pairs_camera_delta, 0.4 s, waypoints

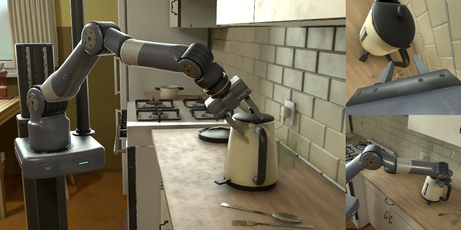R 204 20 1001, 66 69 31, 75 -64 -17, 55. Camera 446, 0 -98 -22

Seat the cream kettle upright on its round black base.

position x=+54 y=+49 z=+28 rotation rx=-0.5 ry=-0.1 rz=+0.1
